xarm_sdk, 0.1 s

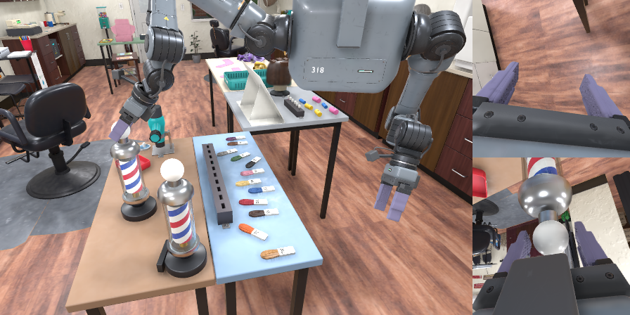R 327 -614 299, 10 -64 -76, 99 15 0, 70. L 326 137 118, 42 -20 -88, -90 -5 -42, 94. Camera 1006 -120 641, -85 -19 -50, -21 98 -2
right.set_servo_cartesian([326.8, -614.0, 298.6, 179.9, 40.5, 98.5])
right.set_gripper_position(630)
left.set_servo_cartesian([325.9, 137.1, 117.6, -154.4, -11.5, -92.5])
left.set_gripper_position(850)

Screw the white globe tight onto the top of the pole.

right.set_servo_cartesian([326.7, -614.0, 300.6, 179.7, 40.4, 98.4])
left.set_servo_cartesian([325.8, 136.9, 117.7, -154.4, -11.5, -92.4])
